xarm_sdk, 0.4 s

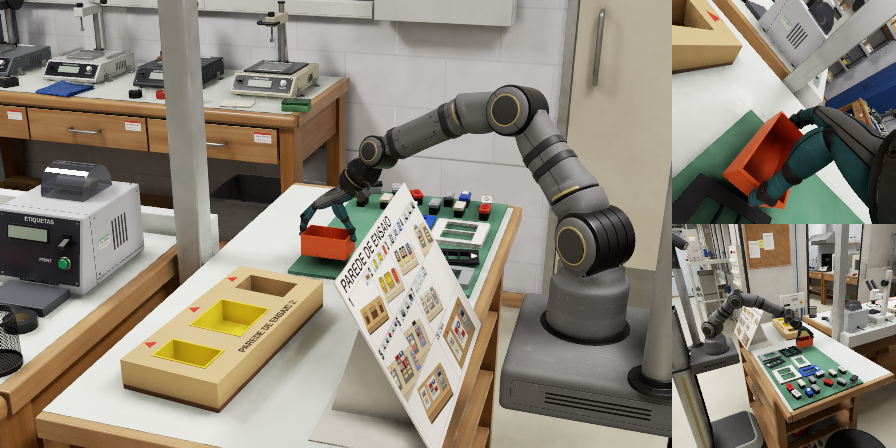R 595 -189 70, 0 -1 -100, 100 0 0, 81, tips 13 -16 100, 18 94 101, 3 93 104. Base. Camera 29 1428 793, 30 -88 -38, -95 -32 0
arm.set_servo_cartesian([595.2, -189.4, 69.7, -180.0, 0.6, 90.1])
arm.set_gripper_position(850)
arm.move_thumb(13.0, -16.2, 100.2)
arm.move_index(18.1, 94.1, 101.3)
arm.move_middle(3.4, 93.1, 103.7)
base.move(0.0, 0.0, 0.0)

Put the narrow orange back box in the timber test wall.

arm.set_servo_cartesian([597.6, -177.3, 79.4, -180.2, 0.7, 89.8])
arm.move_thumb(12.6, -9.9, 102.3)
arm.move_index(17.8, 86.8, 104.0)
arm.move_middle(3.4, 89.2, 104.1)
